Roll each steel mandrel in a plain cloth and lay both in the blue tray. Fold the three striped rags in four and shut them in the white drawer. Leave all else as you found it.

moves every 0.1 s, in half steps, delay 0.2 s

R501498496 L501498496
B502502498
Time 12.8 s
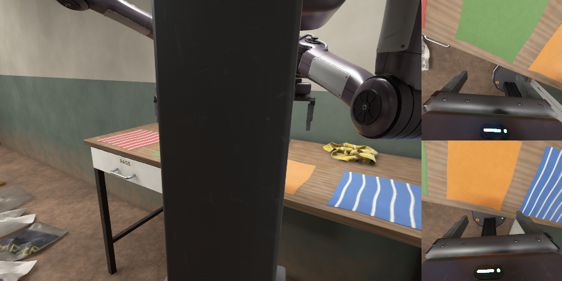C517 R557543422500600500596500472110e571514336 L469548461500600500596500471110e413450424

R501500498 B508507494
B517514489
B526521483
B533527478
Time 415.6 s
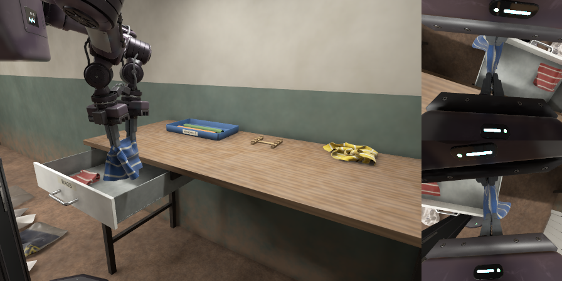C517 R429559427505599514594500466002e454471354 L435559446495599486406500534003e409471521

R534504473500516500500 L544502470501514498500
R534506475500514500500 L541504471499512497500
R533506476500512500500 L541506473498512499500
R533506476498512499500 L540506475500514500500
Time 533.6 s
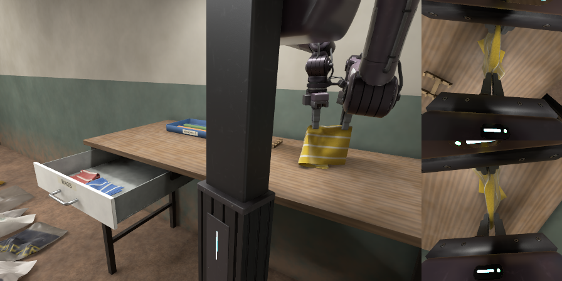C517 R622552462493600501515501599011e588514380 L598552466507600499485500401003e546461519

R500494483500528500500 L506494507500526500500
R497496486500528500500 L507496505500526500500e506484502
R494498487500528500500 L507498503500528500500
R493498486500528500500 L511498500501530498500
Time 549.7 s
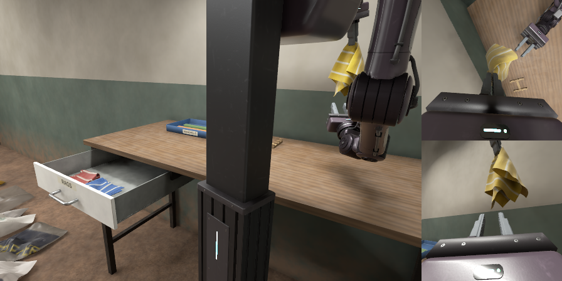C517 R620533474515454588599500483030e578513359 L633479489523597511413526458003e548398508

hold
hold
hold
hold
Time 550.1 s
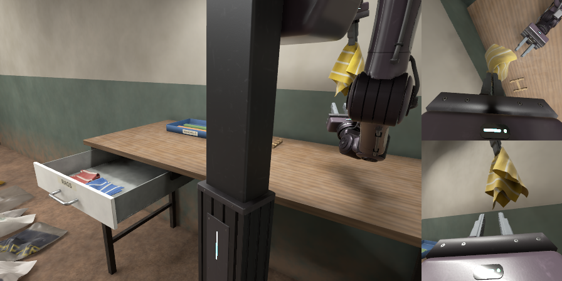C517 R620533474515455588599500483030e578513359 L633479489523597511413526458003e548398508

hold
hold
hold
hold
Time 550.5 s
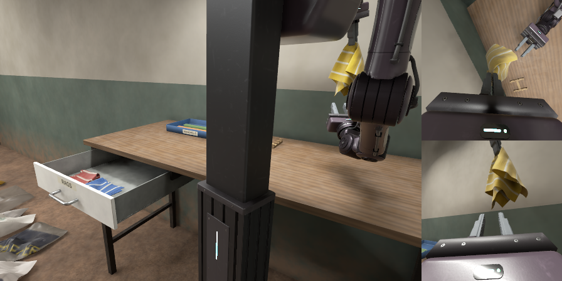C517 R620533474515455588599500483030e578513359 L633479489523597511413526458003e548398508

hold
hold
hold
hold
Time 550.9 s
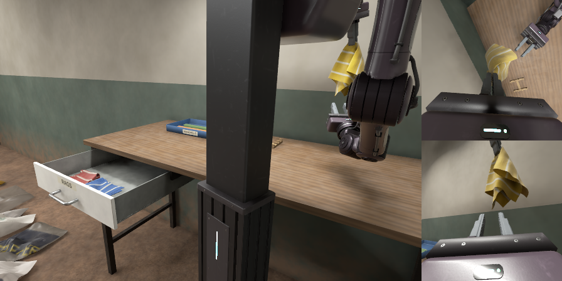C517 R620533474515455588599500483030e578513359 L633479489523597511413526458003e548398508

hold
hold
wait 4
R497496501502500501500
R499494504506500502497
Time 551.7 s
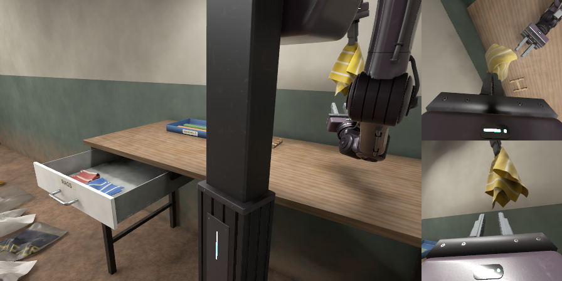C517 R620533474515455588599500483030e578513359 L633479489523597511413526458003e548398508

R497492507510502506500
R497490514513504510500
R498488516515504510500
R497488518518504514497
